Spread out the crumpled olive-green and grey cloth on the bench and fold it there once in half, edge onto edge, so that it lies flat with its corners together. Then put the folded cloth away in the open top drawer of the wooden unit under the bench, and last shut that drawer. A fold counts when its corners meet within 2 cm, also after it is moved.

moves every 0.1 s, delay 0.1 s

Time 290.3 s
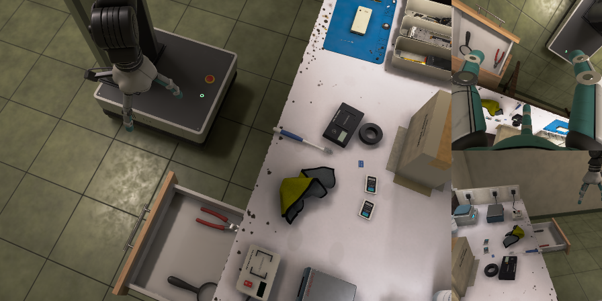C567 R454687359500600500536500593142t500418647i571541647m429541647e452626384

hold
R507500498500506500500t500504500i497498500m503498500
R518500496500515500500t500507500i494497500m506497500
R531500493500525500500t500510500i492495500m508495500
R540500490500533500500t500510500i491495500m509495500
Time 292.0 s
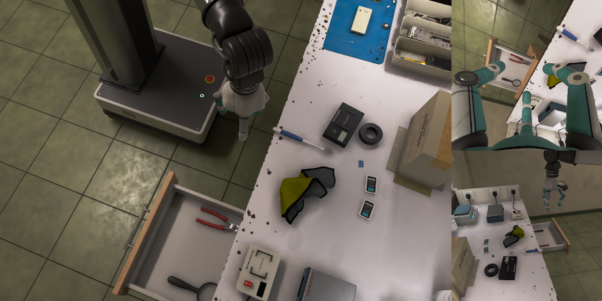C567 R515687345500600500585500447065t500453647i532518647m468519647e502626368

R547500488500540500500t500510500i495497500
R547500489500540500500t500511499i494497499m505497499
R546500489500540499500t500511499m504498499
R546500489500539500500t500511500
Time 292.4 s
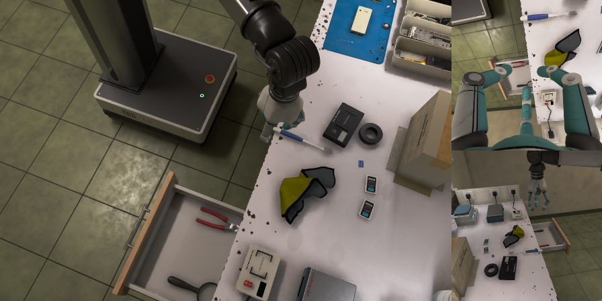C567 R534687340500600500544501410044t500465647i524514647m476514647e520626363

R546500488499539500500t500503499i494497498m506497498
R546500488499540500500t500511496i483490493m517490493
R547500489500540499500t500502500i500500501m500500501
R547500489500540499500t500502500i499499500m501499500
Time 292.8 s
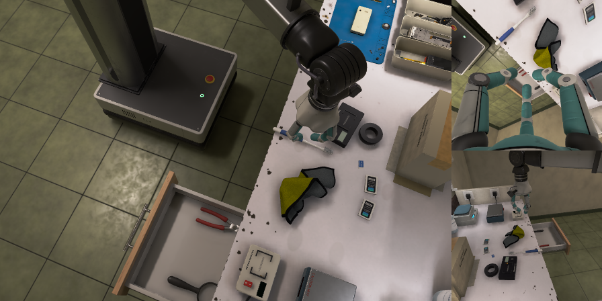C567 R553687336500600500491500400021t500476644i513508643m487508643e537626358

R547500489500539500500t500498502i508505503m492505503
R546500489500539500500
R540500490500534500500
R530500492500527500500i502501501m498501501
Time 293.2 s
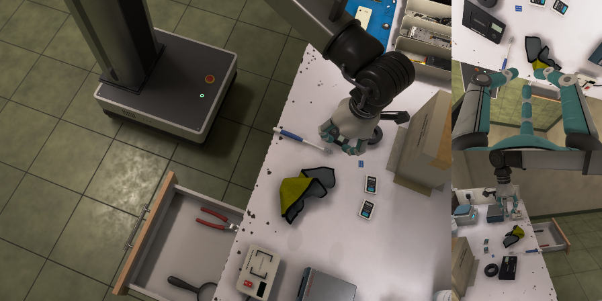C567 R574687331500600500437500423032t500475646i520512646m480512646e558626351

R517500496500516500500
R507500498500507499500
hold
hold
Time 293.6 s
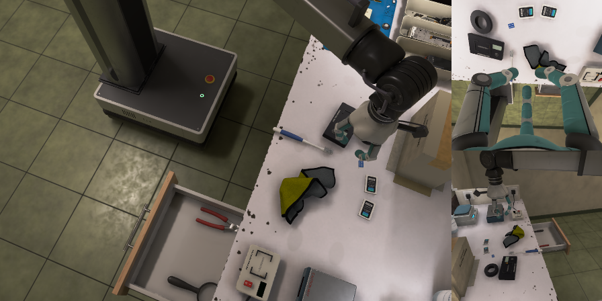C567 R578687330500600500426500433033t500475646i521512647m479512647e563626350

hold
R500502500
R500506500e500506501
R500513500e500513501
R500520500e500519501
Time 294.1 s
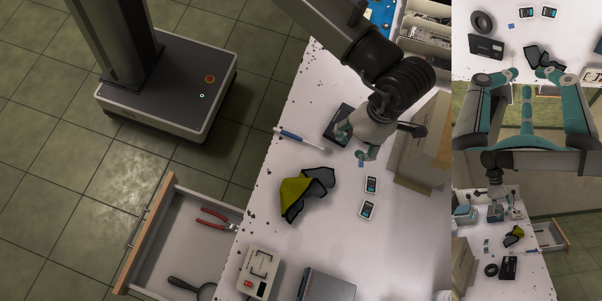C567 R578688330500600500426501433034t500475646i521512647m479512647e562626350

R500526500e500523501
R500530500e500524501
R500530500e500524501
R500530500e500524501
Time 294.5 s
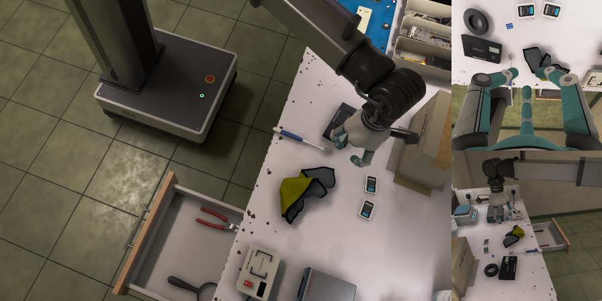C567 R578697330500600500426500433034t500475646i521512647m479512647e562635350

R500531500e500524501
R500530500e500524501
R500531500e500524501
R500530500e500524501
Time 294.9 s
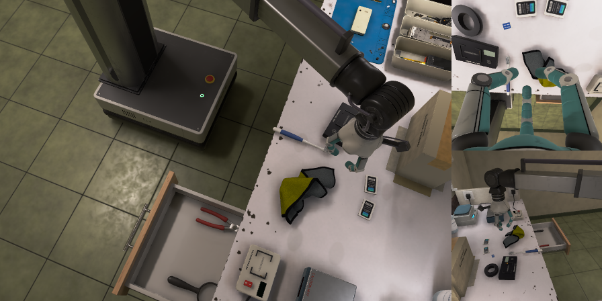C567 R578707330500600500426500433034t500475646i521512647m479512647e562645350

R500530500e500524501
R500531500e500524501
R500530500e500524501
R500530500e500524501
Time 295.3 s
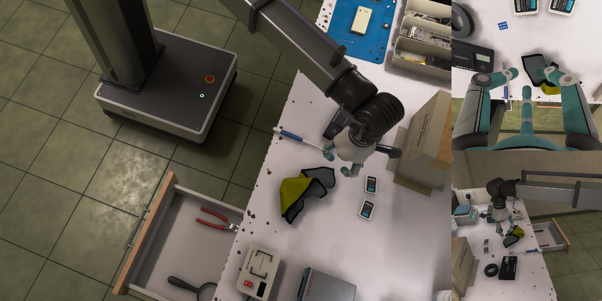C567 R578718330500600500426500433034t500475646i521512647m479512647e562658350

R500528500e500524501
R500523500e500523501
R500516500e500516501
hold
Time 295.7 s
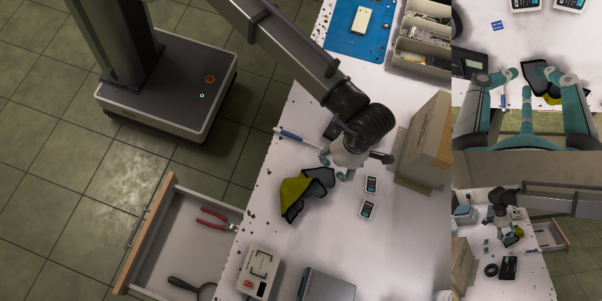C567 R578728330500600500426500433034t500475646i521512647m479512647e562667350

hold
hold
hold
hold
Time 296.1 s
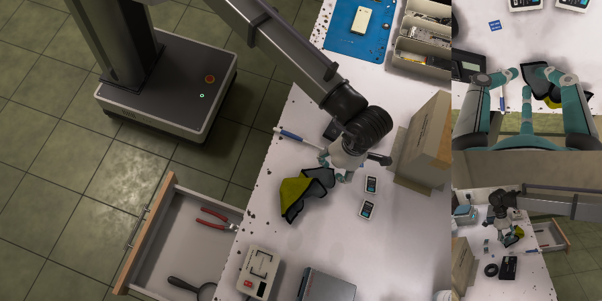C567 R578728330500600500426500433034t500475646i521512647m479512647e562667350

R499503500e500503501
R499511500e500511501
R500519500e500519501
R500525500e501523501
R500524500e501524501
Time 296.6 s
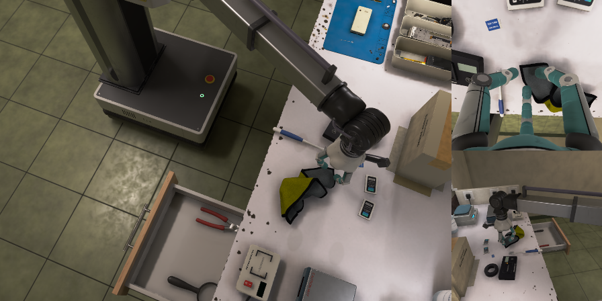C567 R578732330500600500426500433034t500475646i521512647m479512647e562671350

R500518500e500519501
R500509500e501509501
hold
R501501500500500500500
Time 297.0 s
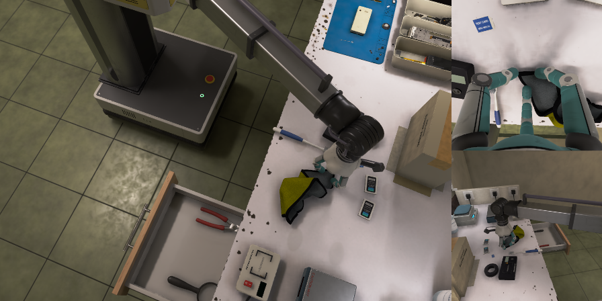C567 R578739330500600500426500433033t500475646i521512646m479512646e562678350

Rm499500501
hold
Ri501501501
Rt500503500i498499500m502499500
Rt500504500i497498500m504498500
Rt500504500
Rt500504501i497498501m503498501
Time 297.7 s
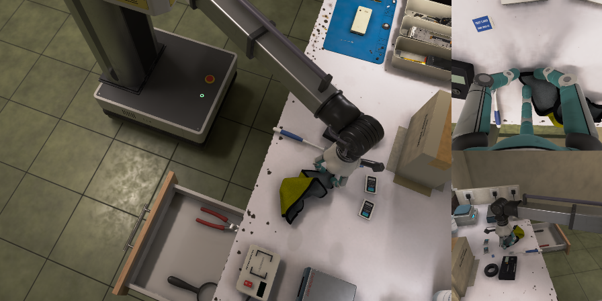C567 R578739330500600500426500433027t500478646i519511646m482511646e562678350

Rt500504500i497499501m503498501
Rt500505500i497499501m503498501
Rt500506500i497498501m504498501
Ri497498500m504498500
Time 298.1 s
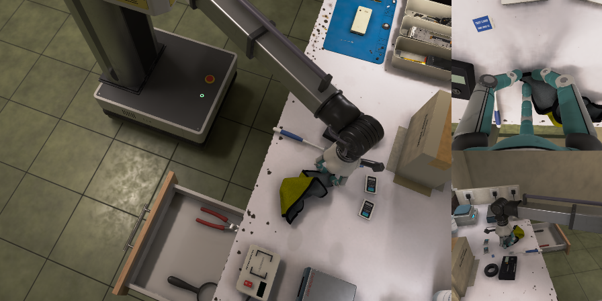C567 R578739330500600500426500433017t500484647i515509646m486508646e562678350

Rt500505500i496498500m504498500
Rt500506499i496498500m504498500
Rt500506500
Rt500506499i496498500m499500500
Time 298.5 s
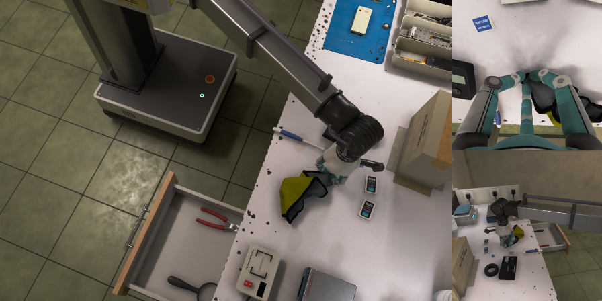C567 R578739330500600500426500433010t500489647i513507646m488507647e562678350

Rt500506499i500501500
Rt500504499i499500500m501499500
Rt500512494i488493493m514492493
Rt500521486i476486483m525485483
Rt500527480i468481473m533481473
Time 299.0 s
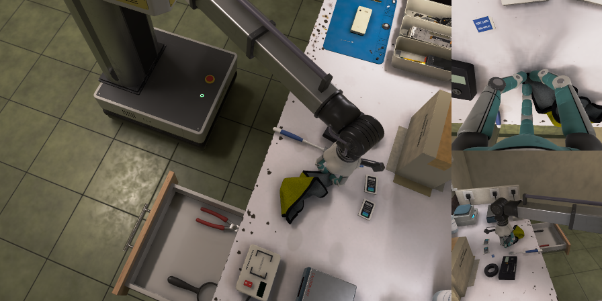C567 R578739330500600500426500433008t500492647i512507646m488507646e563678350

R500500500i469482474m531482474
hold
Ri470482475
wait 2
R499499500498498507500
R498498500496497514500
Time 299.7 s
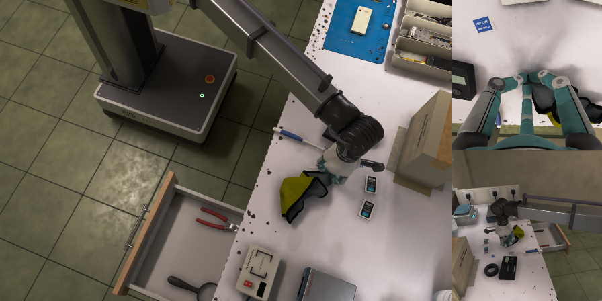C567 R578740330500600500426500433004t500494646i510507645m491506645e562678350

R497494500493495521500
R494489500493494525500t500525482
R490485499495489526500
R484483497498484524500
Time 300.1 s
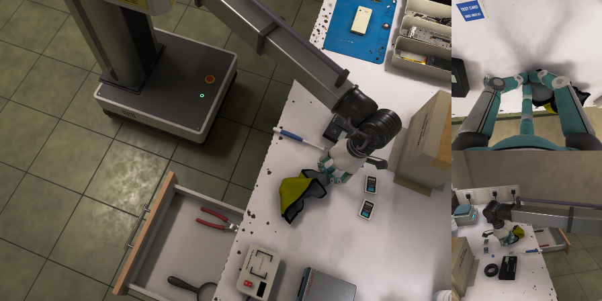C567 R576737330475597491433477429004t500494646i510507645m491507645e574678354

R474485496504477520500
R466487496510471517500
R461489494515468516500
R461489494517468516500
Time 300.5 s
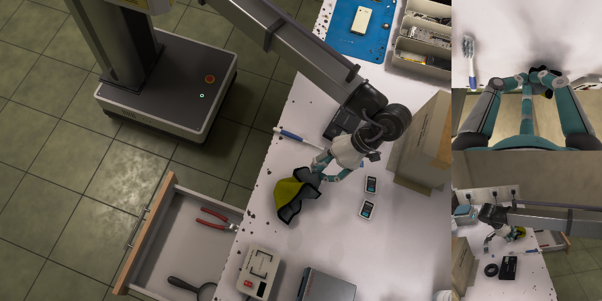C567 R566731328453587483467465413004t500494646i509508645m490506645e578678357

R461489494518469516500
R463488495518470516500
R470490495515476514500
R479492496511483510500
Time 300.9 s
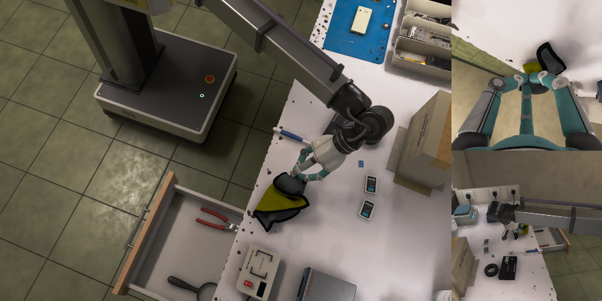C567 R550727325442579480514485402004t500495646i509508645m490505645e569678357

R489496498506491505500
R496498500502497502500
hold
hold
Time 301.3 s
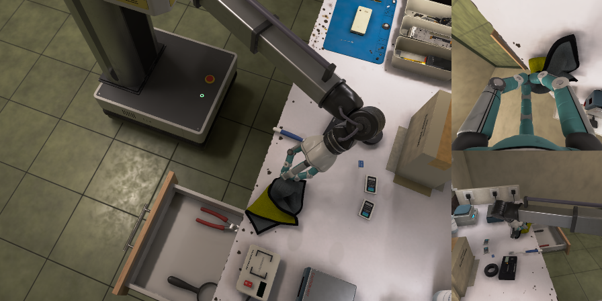C567 R544725324438576478530497405003t500495646i508509645m490505645e565678357

hold
hold
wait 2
R490502504505494501500
R478503508511487501500
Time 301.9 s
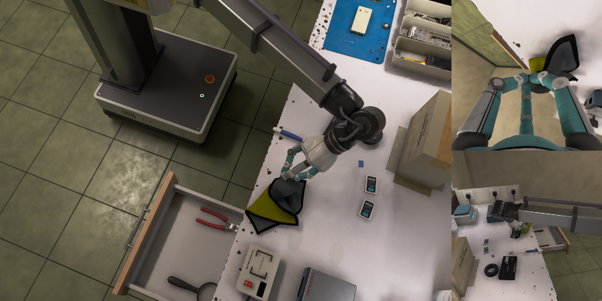C567 R544724324438576478530497405003t500495646i508509645m490505645e565678357

R465504513516480502500
R459505516519476502500
R456507517521474502500
R455507517521473502500
